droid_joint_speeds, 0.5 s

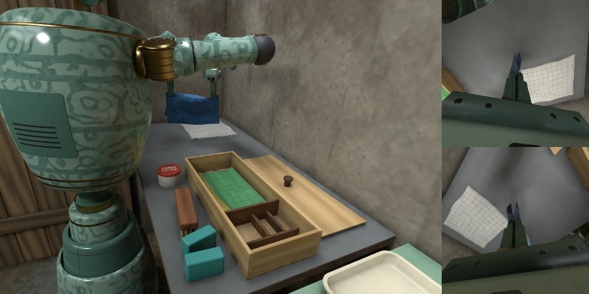R joints 111 64 -99 113 132 -110 -7, 439 -315 1035, 0 0 -100, -100 -1 0, 3. L joints 94 -10 -79 73 127 -125 37, 438 -119 1036, 0 0 -100, 100 3 0, 3. Torso joints 327. Base. Camera -643 -541 1263, 91 16 -39, 18 -98 3

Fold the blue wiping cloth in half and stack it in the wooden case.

[0.00, 0.00, 0.00, 0.00, 0.00, 0.00, 0.00, 0.95, 0.00, 0.00, 0.00, 0.00, 0.00, 0.00, 0.00, 0.95, 0.000, 0.004, 0.004, -0.451]
